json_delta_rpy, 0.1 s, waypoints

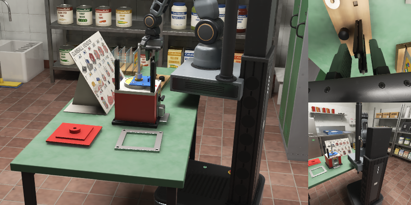R 353 -41 141, 0 0 -100, 99 10 0, 34. Base. Camera -375 1891 718, 32 -87 -37, -94 -35 2

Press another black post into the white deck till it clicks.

{"arm": {"position": {"x": -0.2, "y": 0.6, "z": -32.2}, "rotation": {"roll": 0.0, "pitch": -0.1, "yaw": 0.0}}, "base": {"forward": 0.1, "left": 0.0, "turn_left": 0.0}}
